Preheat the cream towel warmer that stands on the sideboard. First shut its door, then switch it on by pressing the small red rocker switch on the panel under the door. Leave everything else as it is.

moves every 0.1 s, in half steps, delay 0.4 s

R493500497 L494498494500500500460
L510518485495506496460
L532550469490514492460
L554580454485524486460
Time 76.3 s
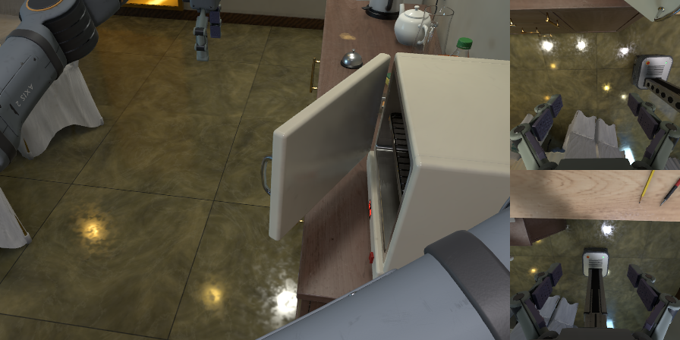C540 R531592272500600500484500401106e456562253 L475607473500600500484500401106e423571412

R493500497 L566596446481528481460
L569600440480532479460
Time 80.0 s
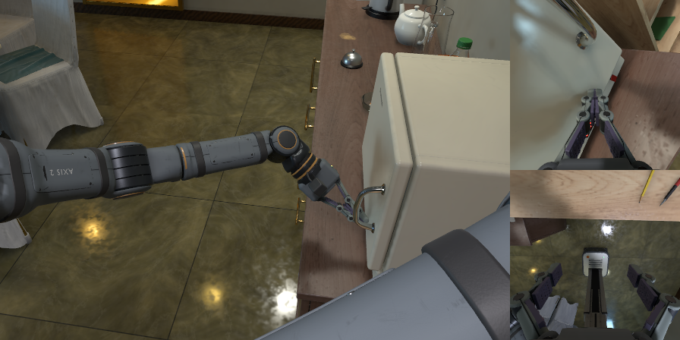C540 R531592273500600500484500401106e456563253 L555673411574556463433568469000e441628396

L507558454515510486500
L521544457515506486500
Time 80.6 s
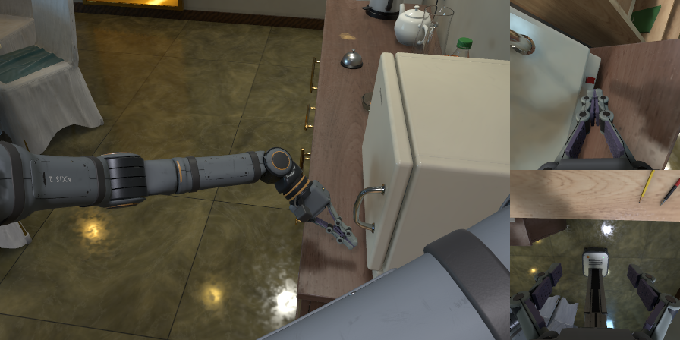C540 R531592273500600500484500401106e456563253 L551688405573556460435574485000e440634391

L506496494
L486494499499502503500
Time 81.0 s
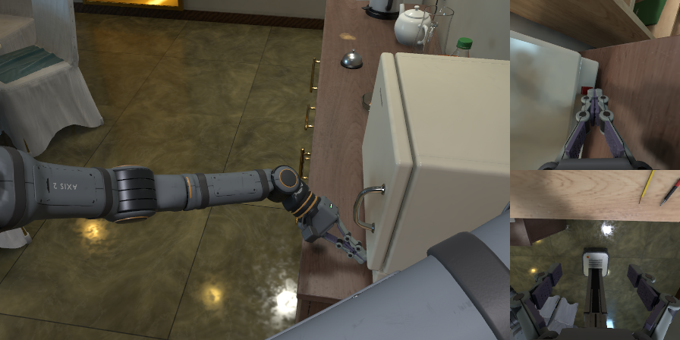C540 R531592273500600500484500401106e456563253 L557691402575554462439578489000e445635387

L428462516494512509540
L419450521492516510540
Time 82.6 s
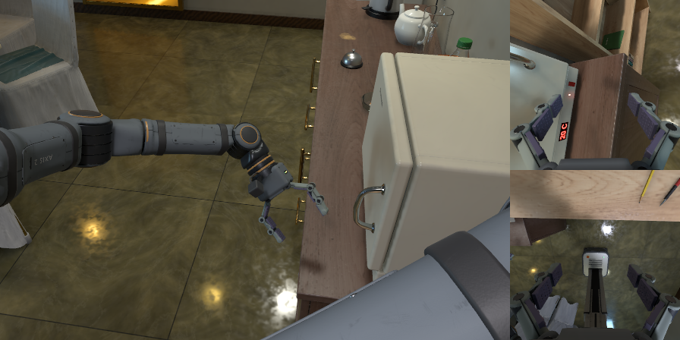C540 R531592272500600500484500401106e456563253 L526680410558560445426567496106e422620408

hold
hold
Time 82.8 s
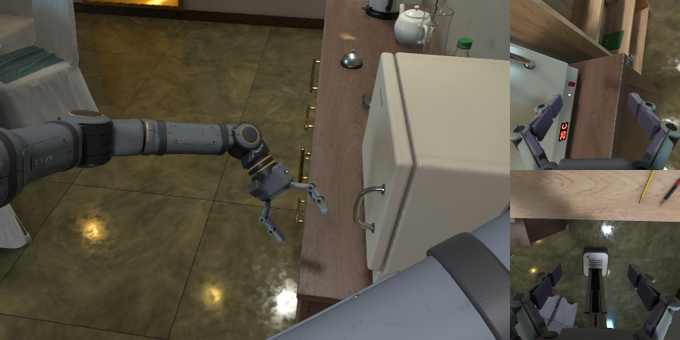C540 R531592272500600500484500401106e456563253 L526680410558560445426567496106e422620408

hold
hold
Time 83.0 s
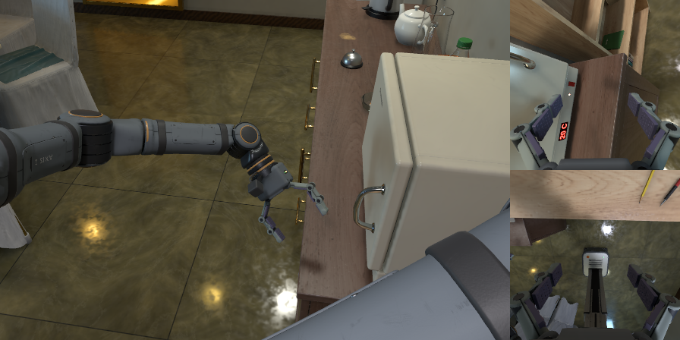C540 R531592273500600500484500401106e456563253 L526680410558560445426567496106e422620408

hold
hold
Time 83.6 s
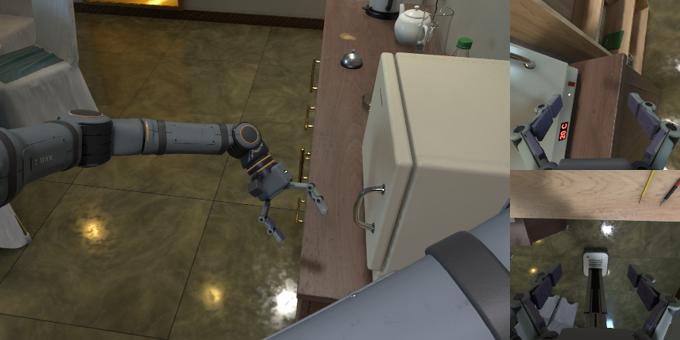C540 R531592273500600500484500401106e456563253 L526680410558560445426567496106e422620408

done
